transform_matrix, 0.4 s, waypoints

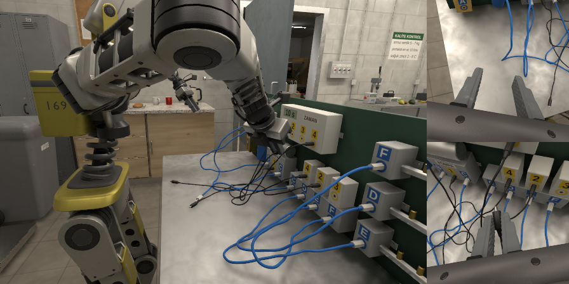R 502 -148 247, 57 35 -74, 52 -85 0, 11. L 338 407 288, 53 -24 -81, -42 -91 0, 44. Base. Camera 197 -696 445, 20 94 -29, 98 -21 1
right matrix: 0.631 0.521 0.575 0.502 0.384 -0.854 0.352 -0.148 0.674 -0.002 -0.739 0.247; gripper: 0.011
left matrix: 0.739 -0.417 0.529 0.338 -0.339 -0.909 -0.244 0.407 0.583 0.002 -0.813 0.288; gripper: 0.044
base: 0.000 0.000 0.000

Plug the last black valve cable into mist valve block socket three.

right matrix: 0.724 0.214 0.656 0.546 0.156 -0.977 0.146 -0.222 0.672 -0.003 -0.740 0.216; gripper: 0.000
left matrix: 0.739 -0.417 0.528 0.338 -0.339 -0.909 -0.244 0.407 0.582 0.001 -0.813 0.288
